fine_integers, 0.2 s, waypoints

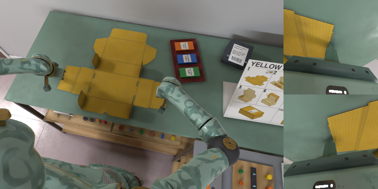R 542 -287 14, 26 -8 -96, 2 100 -7, 0. L 542 279 15, 26 8 -96, -1 100 8, 0. Base. Camera 145 -229 903, 40 8 -92, 20 -98 0
54215,-28743,1450,169,28776,-1105,0,54232,27906,1461,63,28778,1233,0,0,0,0

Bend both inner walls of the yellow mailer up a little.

54318,-28370,1893,155,28783,-837,0,54339,27615,1905,81,28805,967,0,17,-13,-7
